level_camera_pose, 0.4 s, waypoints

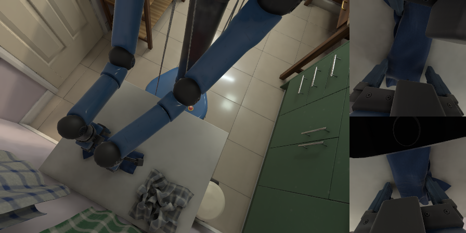R -266 727 107, 4 100 -3, -45 -1 -89, 83. L -165 717 42, -4 100 5, 45 -2 89, 94. Base. Camera 1521, 8 95 30, 100 -8 0
R433682277504600497455499411083 L459679261496600505545498589094 B500500500

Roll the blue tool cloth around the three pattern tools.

R433682277505600497455500411083 L458682260495600503545500589094
